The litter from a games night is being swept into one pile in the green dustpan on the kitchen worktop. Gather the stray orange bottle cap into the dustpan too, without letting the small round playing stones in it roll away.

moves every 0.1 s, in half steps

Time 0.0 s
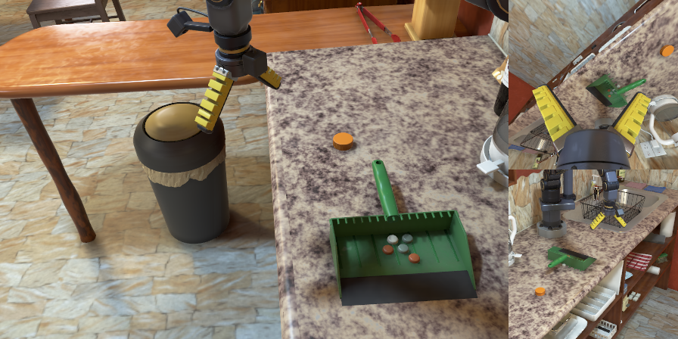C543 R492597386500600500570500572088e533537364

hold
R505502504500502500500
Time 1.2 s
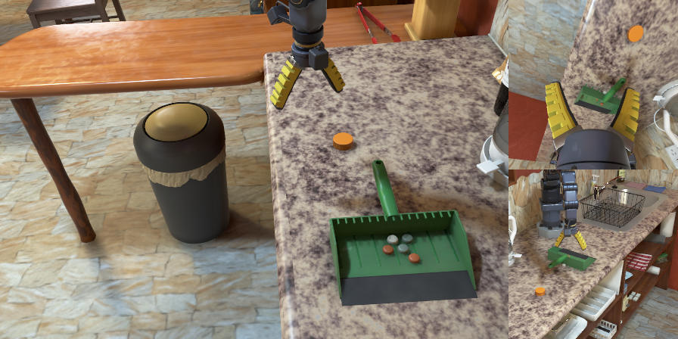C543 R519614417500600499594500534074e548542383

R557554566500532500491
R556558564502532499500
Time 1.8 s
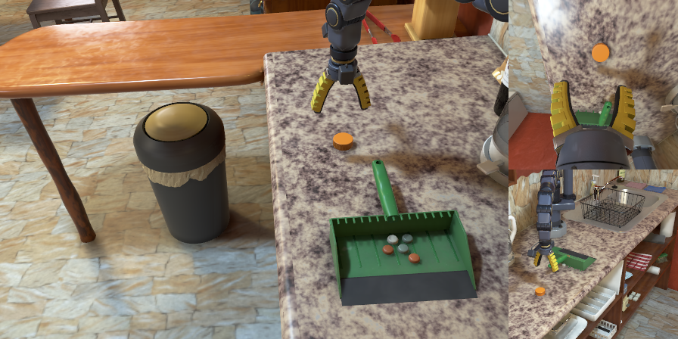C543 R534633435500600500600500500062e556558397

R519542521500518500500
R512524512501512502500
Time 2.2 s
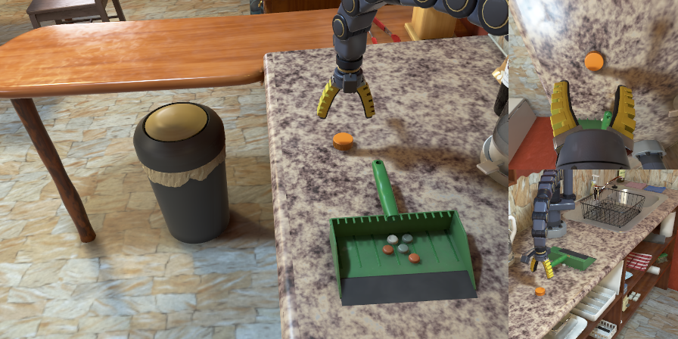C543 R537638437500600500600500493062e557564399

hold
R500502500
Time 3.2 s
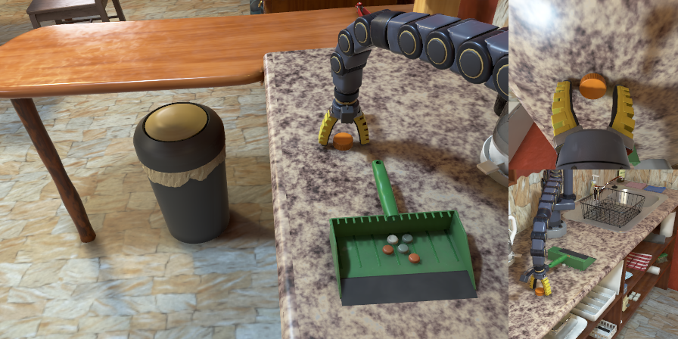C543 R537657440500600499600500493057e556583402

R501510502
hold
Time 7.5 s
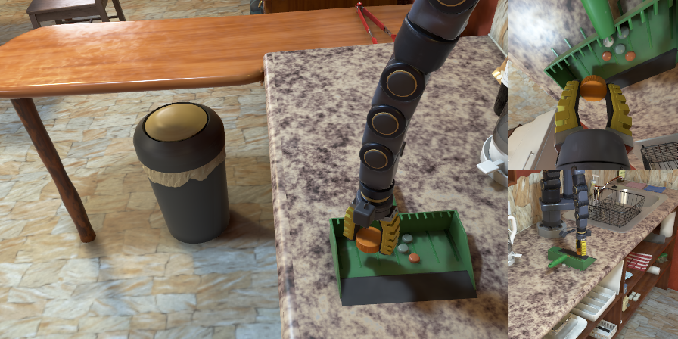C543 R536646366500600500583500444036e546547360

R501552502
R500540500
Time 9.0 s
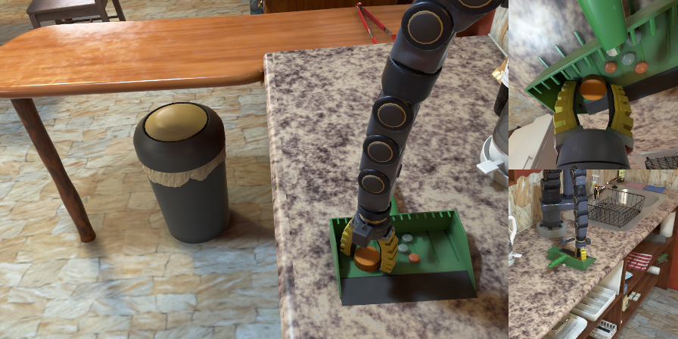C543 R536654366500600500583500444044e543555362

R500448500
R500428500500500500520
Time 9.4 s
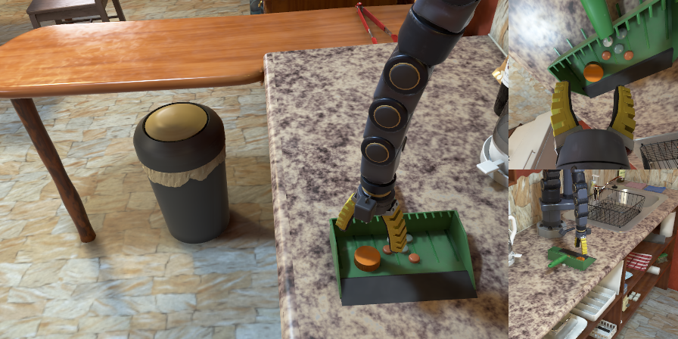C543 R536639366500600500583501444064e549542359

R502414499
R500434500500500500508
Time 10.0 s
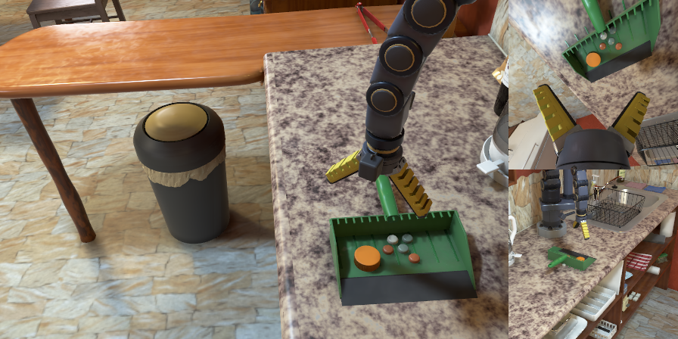C543 R536623366500600500583500444088e556529355

R500500500
hold
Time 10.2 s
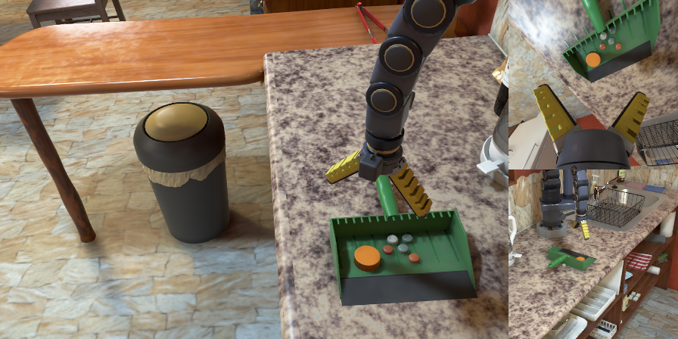C543 R536623366500600500583500444088e556529355

hold
hold
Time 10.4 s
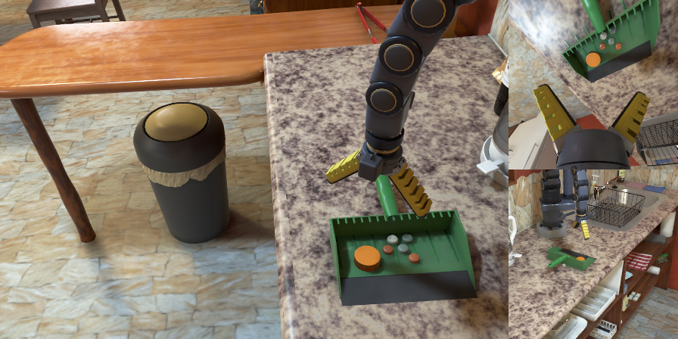C543 R536623366500600500583500444088e556529355

hold
hold
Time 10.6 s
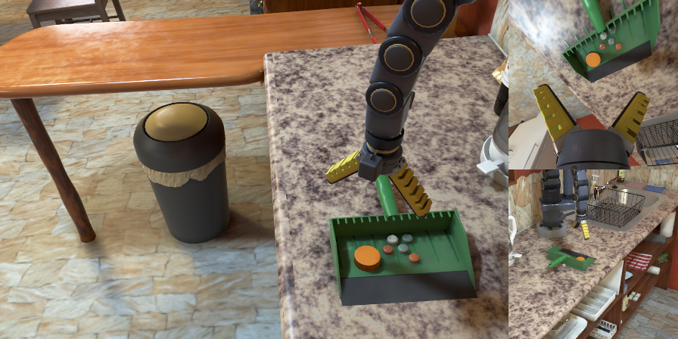C543 R536623366500600500583500444088e556529355

hold
hold
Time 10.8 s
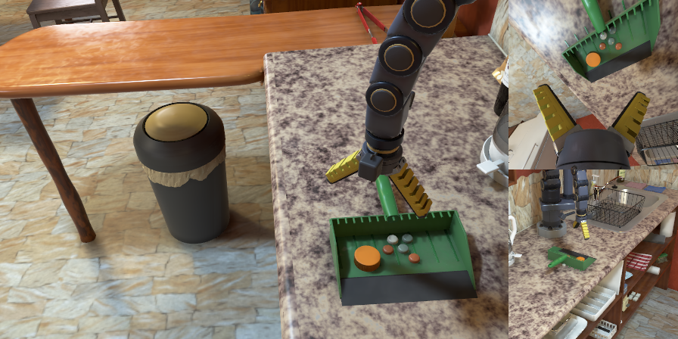C543 R536623366500600500583500444088e556529355

done
